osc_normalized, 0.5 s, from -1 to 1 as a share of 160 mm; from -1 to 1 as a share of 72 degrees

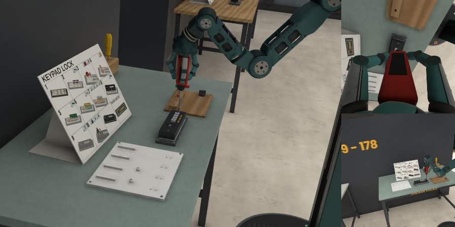R 547 154 181, -1 2 -100, -97 25 1, 41, tips 0 -30 151, 26 15 151, -23 13 151. Base. Camera 276 1752 744, 17 -90 -40, -97 -22 9

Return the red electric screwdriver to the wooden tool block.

[-0.001, 0.002, 0.082, 0.000, 0.001, 0.036, 0.65, 0.000, 0.000, 0.000, 0.006, 0.000, 0.006, 0.000, 0.000, 0.000, 0.000, 0.000, 0.000]
